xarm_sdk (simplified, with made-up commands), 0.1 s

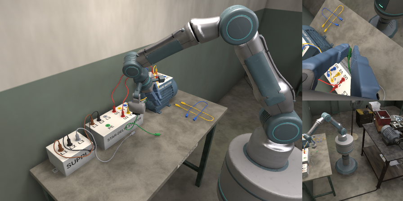R 446 269 234, 1 -53 -85, -65 64 -41, 11. Base. Camera -196 765 731, 70 -50 -52, -56 -83 4
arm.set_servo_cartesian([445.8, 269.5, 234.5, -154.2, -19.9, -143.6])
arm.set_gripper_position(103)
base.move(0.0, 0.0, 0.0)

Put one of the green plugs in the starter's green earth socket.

arm.set_servo_cartesian([437.3, 273.5, 269.5, -157.1, -9.8, -151.9])
arm.set_gripper_position(3)
